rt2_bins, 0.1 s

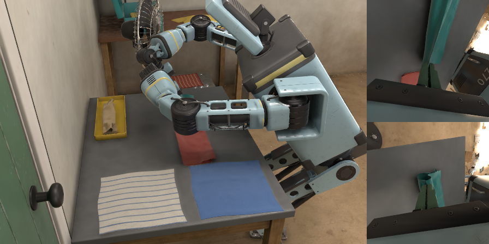R 497 -243 817, -56 -12 -82, -80 -17 57, 2. L 458 -43 817, -54 -11 -83, -81 -18 55, 2. Base. Camera 382 1228 1554, 4 -85 -53, -100 -4 -2

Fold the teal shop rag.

0 133 129 123 127 131 128 248 133 129 123 127 132 128 247 128 128 128
